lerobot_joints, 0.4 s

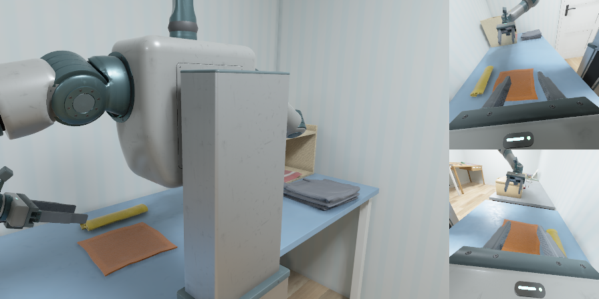R joints 27 69 -57 116 -43 43 -92, 414 -174 204, 0 94 -33, 100 0 0, 73. L joints 24 77 -65 129 -45 31 -95, 324 173 198, 0 -93 -37, -100 0 -1, 75. Torso joints 831. Base. Camera -533 454 563, 69 -69 -22, -71 -71 1
{"right_j1.pos": 26.6, "right_j2.pos": 68.6, "right_j3.pos": -56.6, "right_j4.pos": 116.2, "right_j5.pos": -42.8, "right_j6.pos": 43.1, "right_j7.pos": -91.8, "right_grip.pos": 57, "left_j1.pos": 24.1, "left_j2.pos": 77.0, "left_j3.pos": -65.4, "left_j4.pos": 129.5, "left_j5.pos": -45.4, "left_j6.pos": 31.0, "left_j7.pos": -95.0, "left_grip.pos": 58, "t1.pos": 831.0, "forward.pos": 0.0, "left.pos": 0.0, "turn_left.pos": 0.0}

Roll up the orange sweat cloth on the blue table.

{"right_j1.pos": 26.6, "right_j2.pos": 68.5, "right_j3.pos": -56.4, "right_j4.pos": 115.5, "right_j5.pos": -42.5, "right_j6.pos": 43.6, "right_j7.pos": -92.1, "right_grip.pos": 57, "left_j1.pos": 24.6, "left_j2.pos": 76.5, "left_j3.pos": -65.7, "left_j4.pos": 129.3, "left_j5.pos": -46.1, "left_j6.pos": 31.0, "left_j7.pos": -94.0, "left_grip.pos": 58, "t1.pos": 830.9, "forward.pos": -11.3, "left.pos": 17.5, "turn_left.pos": 0.0}
